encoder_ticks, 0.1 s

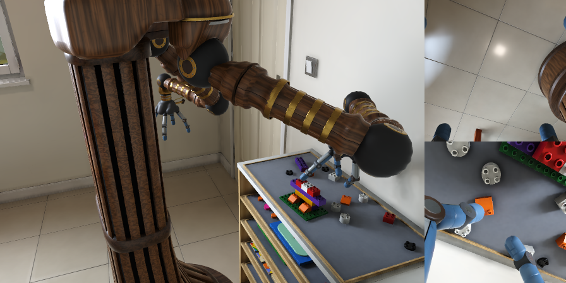R joints 62 72 -103 116 70 -81 -16, 589 -252 122, 4 9 -100, 31 95 10, 44, tips 0 -32 179, 146 0 157, 0 32 178, -146 0 157. L joints 10 44 92 104 -44 -99 38, 251 730 15, 0 0 -100, 86 -50 0, 195, tips 0 110 179, 110 0 179, 0 -110 179, -110 0 179. Torso joints 412. Base. Camera -238 -1031 767, 36 83 -42, 91 -41 -4
2757,2872,877,3363,2840,1129,1865,44,0,-32,179,146,0,157,0,32,178,-146,0,157,2167,2544,3096,3234,1544,922,2479,195,0,110,179,110,0,179,0,-110,179,-110,0,179,412,0,0,2048

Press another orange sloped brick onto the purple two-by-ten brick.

2730,2898,859,3343,2864,1139,1698,44,0,-32,179,146,0,157,0,31,178,-147,0,157,2167,2544,3095,3235,1543,921,2479,195,0,110,179,110,0,179,0,-110,179,-110,0,179,411,0,0,2048
